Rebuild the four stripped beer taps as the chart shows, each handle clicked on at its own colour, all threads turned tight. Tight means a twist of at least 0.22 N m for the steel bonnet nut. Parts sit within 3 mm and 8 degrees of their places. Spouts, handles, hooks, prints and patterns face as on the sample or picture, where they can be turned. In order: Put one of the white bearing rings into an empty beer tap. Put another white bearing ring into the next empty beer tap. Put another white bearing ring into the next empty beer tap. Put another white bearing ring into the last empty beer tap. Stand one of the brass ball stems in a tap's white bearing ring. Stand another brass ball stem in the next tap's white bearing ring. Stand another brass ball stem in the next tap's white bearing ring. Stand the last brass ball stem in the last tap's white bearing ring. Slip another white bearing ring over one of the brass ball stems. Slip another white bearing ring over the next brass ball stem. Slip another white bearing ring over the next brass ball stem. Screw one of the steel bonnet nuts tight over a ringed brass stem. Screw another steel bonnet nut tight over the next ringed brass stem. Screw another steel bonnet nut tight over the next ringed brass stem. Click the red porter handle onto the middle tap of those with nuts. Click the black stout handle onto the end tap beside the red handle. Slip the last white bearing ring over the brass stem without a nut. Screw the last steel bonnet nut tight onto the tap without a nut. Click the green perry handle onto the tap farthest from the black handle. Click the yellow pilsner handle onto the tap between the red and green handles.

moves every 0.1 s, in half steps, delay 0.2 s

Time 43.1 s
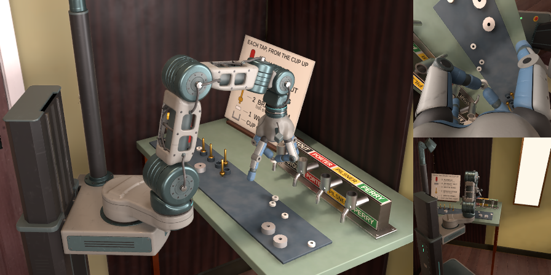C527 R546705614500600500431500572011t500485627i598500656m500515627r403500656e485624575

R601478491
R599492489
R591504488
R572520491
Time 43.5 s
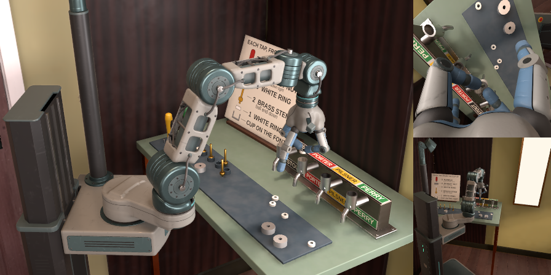C527 R566699611499600500431499572011t500485627i598500656m500515627r403500656e499629581

R550530495
R529530497
R510524500
hold
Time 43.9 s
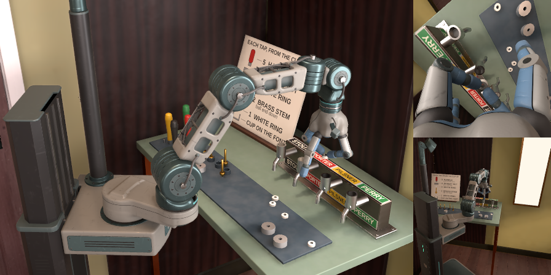C527 R580704610499600500431499572011t500485627i598500656m500515627r403500656e513636585

R500504500
hold
hold
R501518502
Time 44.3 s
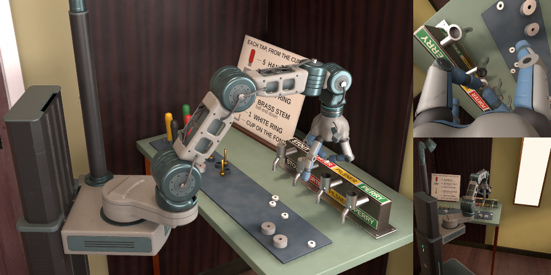C527 R580705610500600500431500573011t500485627i598500656m500515627r403500656e513636585

R503536503t500502499
R501540502m500497497
R500534500i501500500r499500499
R500526500t500501499i502500499m500497498r498500499
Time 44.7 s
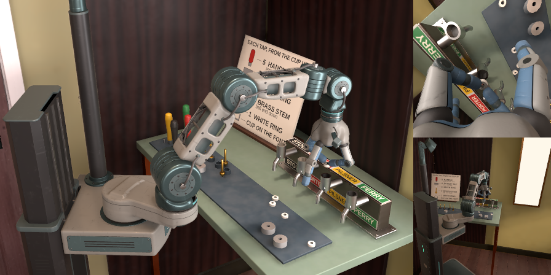C527 R581711610500600500431500572011t500485627i598500656m500515627r403500656e514637585

R502520499i503500498r496500498
R500512500i504500498m500498498r496500498
R499506498i504500498r495500498
Ri504500498r496500498
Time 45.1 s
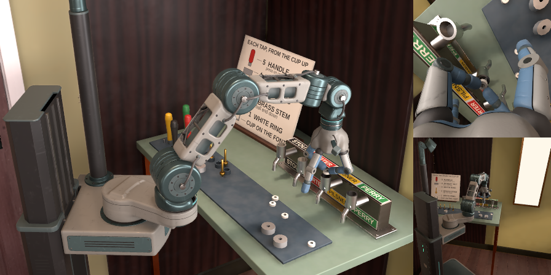C527 R581716610500600500431500572011t500485627i600500655m500515627r400500655e514638586

R500502500i503500498m500498499r497500498
Ri503500499r498500499
Ri502500499r498500499
Ri502500499r498500499
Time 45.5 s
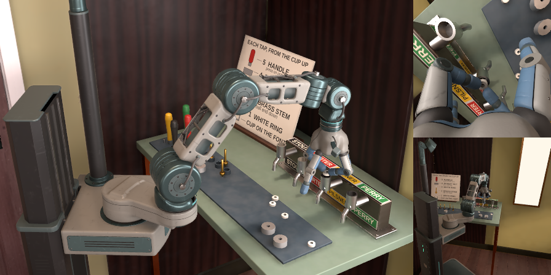C527 R581716610500600500431500573011t500485627i604500652m500515627r396500652e514638585

R500500500
R500502500
R500506500
R500508500
R500506500
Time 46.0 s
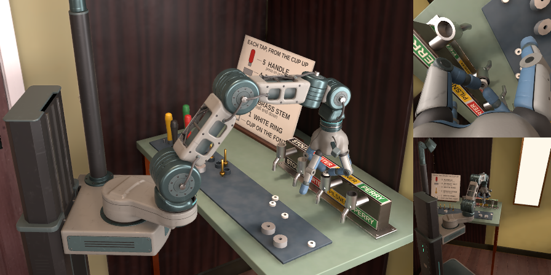C527 R581717610500600500431500572011t500485627i606500651m500515627r394500652e514638585

R500504500
hold
R500502500
hold
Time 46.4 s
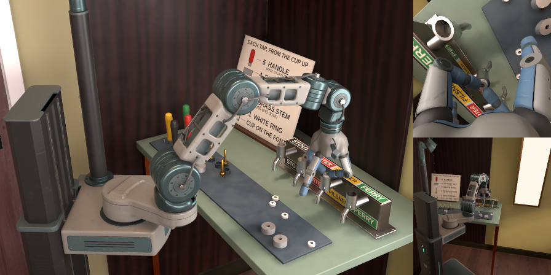C527 R581718610500600500431500573011t500485627i606500651m500515627r394500651e515638585

hold
hold
Rt500501500m500499500
R500498500t500499500m500501500
Rt500496500m500504500
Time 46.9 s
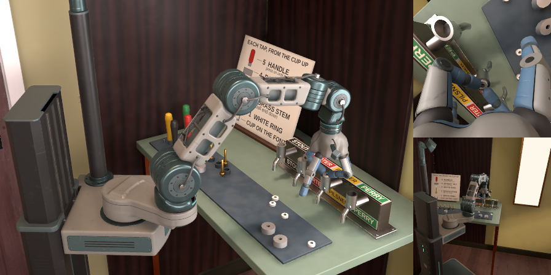C527 R581718610500600500431500572011t500485627i606500651m500515627r394500651e515638585

Rt500494500m500506500
Rt500493500i509500494m500507500r491500494
Ri512500492r487500491
Ri513500491r486500490
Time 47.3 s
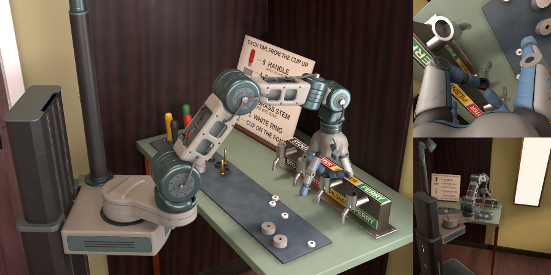C527 R581718610500600500431500572020t500481627i606500651m500519627r394500651e515638585

Ri511500492m500502500r489500492
Ri507500494r493500494
R500498500
R500486500
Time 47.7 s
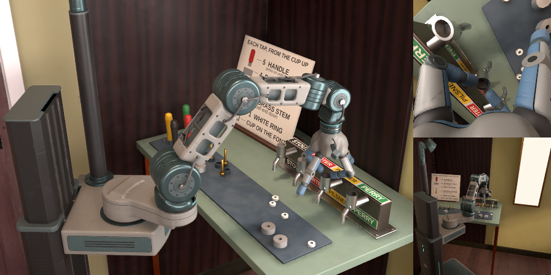C527 R581718610500600500431500572027t500477627i620500641m500523627r379500641e515638585

R499472496i502500498
R493458482i501500499r499500499
R485454463500498500500
R474470433500494500500
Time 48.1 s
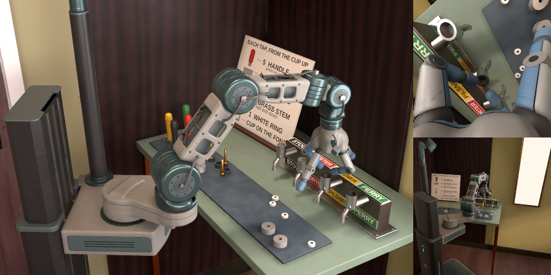C527 R580713609500600500431500572028t500477627i624500638m500524627r377500639e513637585

R465494410498490501500
R464514401498490501500
R465530402500490500500
R465544410500488500500e469498446
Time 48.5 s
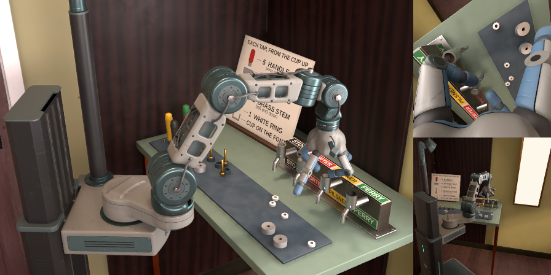C527 R574710591500600500427500568028t500477627i624500638m500524627r376500638e505632574

R468554416500488500500
R472566425500490500500
R478572441500492500500
R485570463500494500500
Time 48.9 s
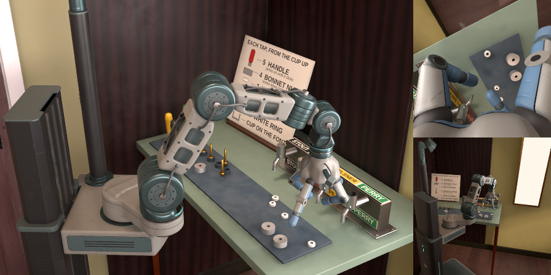C527 R568720574500600500422500562028t500477627i624500638m500524627r376500638e500632566

R491560479500496500500
R498546491
R500530497
R500514500
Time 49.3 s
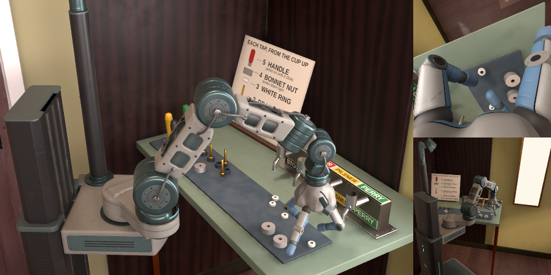C527 R565734567500600500419500559028t500477627i624500638m500524627r376500638e501634562

hold
hold
R499498498
hold
R502510499
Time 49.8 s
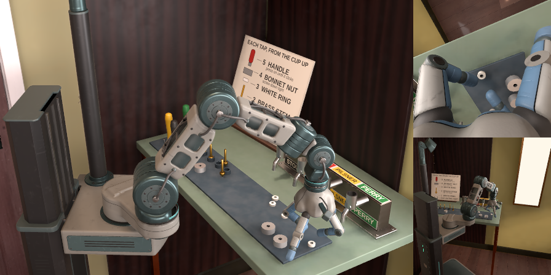C527 R565737567500600500419500559028t500477627i624500638m500524627r376500638e503636562

R503526500
R501536502
R500534500
R500526500
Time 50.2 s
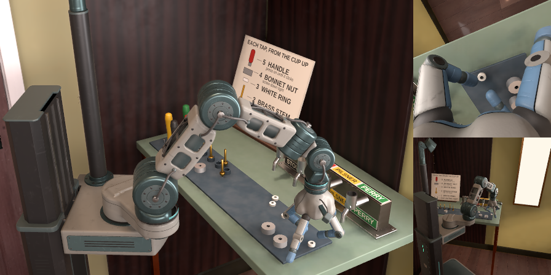C527 R565740567500600500419500559028t500477627i624500638m500524627r376500638e505637562

R500522500
R498516501
R498510501
R500504500
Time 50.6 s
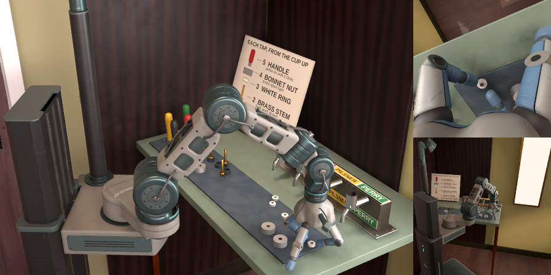C527 R565746567500600500419500559028t500477627i624500638m500524627r376500638e507639562

hold
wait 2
Rt500511500m500488500
Rt500501500i499500501m500498499
Rt500503500i500500499m500496500
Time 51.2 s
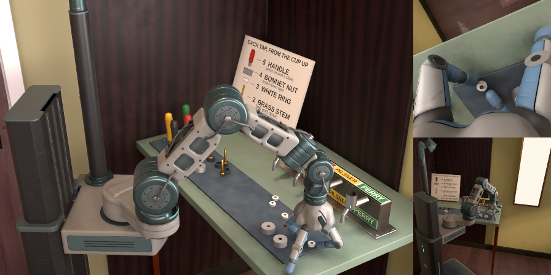C527 R565747567500600500419500559028t500477627i624500638m500523627r376500638e507639562

Rt500505500m500495500
Rt500505500i501500499m500495500
Rt500505500m500495500
Rt500500499m500499498
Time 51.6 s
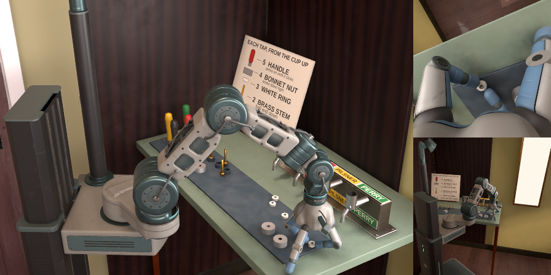C527 R565747567500600500419500559017t500482627i623500638m500518627r376500638e507639562

Rt500500498i496500503m500497497r502500502
Ri493500506r505500504
Rt500502499m500497498r506500505
Ri495500504r506500505
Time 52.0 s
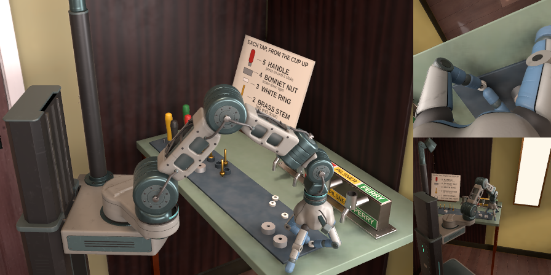C527 R565747567500600500419500559012t500484627i623500639m500515626r377500639e507639562

Ri494500505r507500505
Rt500503498i493500505m500497498r507500505
R501500502i493500505m500496497r507500505
R500500500t500503497i493500505r507500505
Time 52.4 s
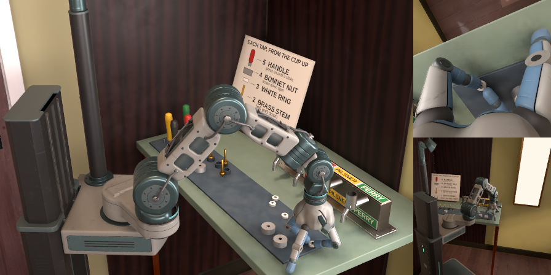C527 R565747567500600500419500559012t500485627i619500642m500515627r381500643e507639562

R500500500i493500505m500495496r507500505
R500496500
R500492500i493500505r507500505
R500484500i493500505r507500505
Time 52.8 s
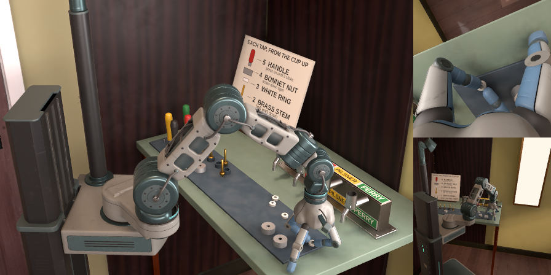C527 R565746567500600500419500559012t500485627i616500644m500515627r384500645e507639562

R500476500i493500505r507500505
R500458500i493500504r507500504
R501438502i493500504r508500504
R504420505500502500500i492500504r506500503
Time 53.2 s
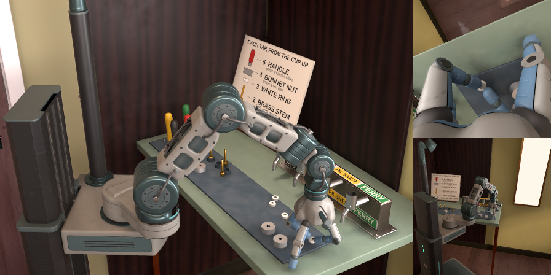C527 R565743567500600500419500559012t500485627i608500650m500515627r392500650e505637562

R508406507500506500500i493500504r506500503
R516398510498508501500
R524398514500510503500
R532402520501510502500
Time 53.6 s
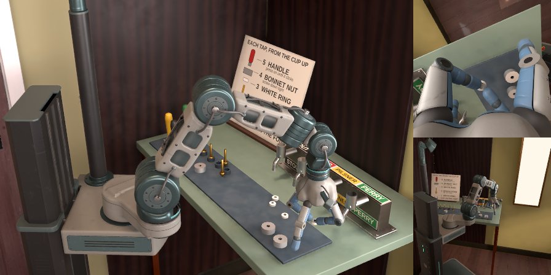C527 R566726568501600500421501561012t500485627i600500654m500515627r399500654e499632562

R541408526500510500500
R550414534498510501500
R561426541498508501500e560528533
R571444546501508502500e578542532
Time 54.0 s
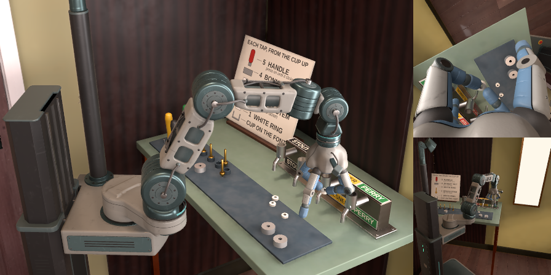C527 R574702572501600500426501567012t500485627i598500656m500515627r402500655e503632567

R576464549501508502500e588548545
R569494544500506500500
R549530535
R527550517500502500500
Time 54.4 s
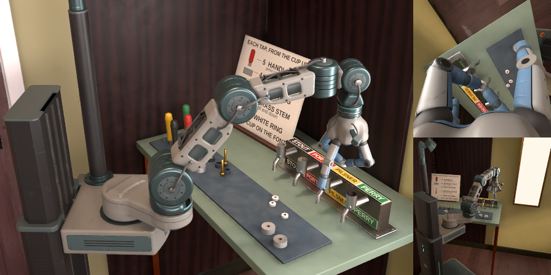C527 R587691581500600500430500571012t500485627i598500656m500515627r402500655e516638574

R513558503
R504554502
R499536498500500497500
R499520498
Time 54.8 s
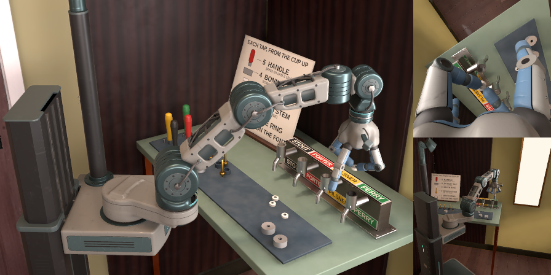C527 R594700586499600500431499572012t500485627i598500656m500515627r402500655e523644577

R501508502
hold
hold
hold
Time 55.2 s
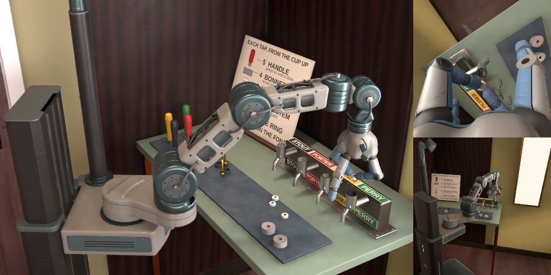C527 R594705586500600500431500572012t500485627i598500656m500515627r402500655e522644577

R499518498t500503498
R497536497m500496497
R497540497t500502499
R499532498i502500499m500497498r499500499
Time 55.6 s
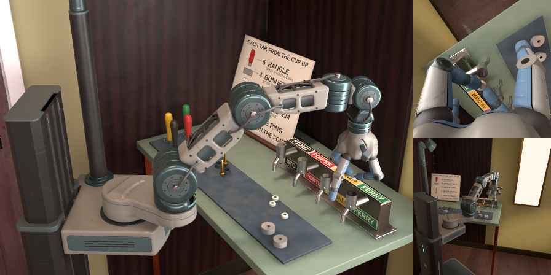C527 R594707586500600500431500572012t500485627i598500656m500515627r402500655e522644576

R500526500i503500498r498500499
R499520498i504500498r496500498
R500514500i504500498r496500498
R498508501i504500498r496500498
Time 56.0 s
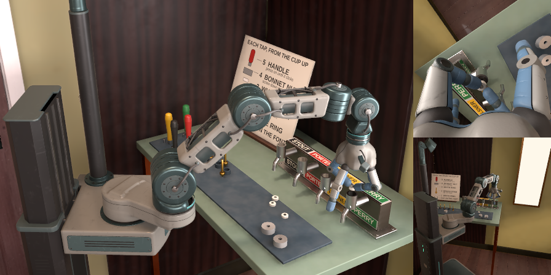C527 R594715585500600500431500572012t500485627i599500655m500515627r401500655e522645575

Ri504500498r496500498
R500500500
Rr497500499
Ri502500499r498500499
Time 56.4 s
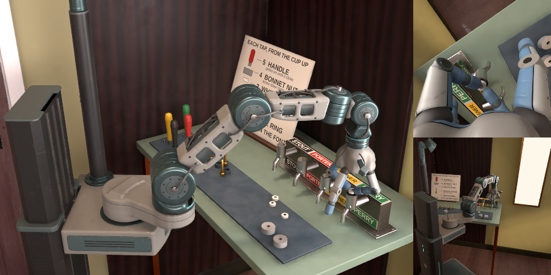C527 R594716585500600500431500572012t500485627i604500653m500515627r397500653e522645575

hold
R500502500
R500504500
R500506500
R500506500
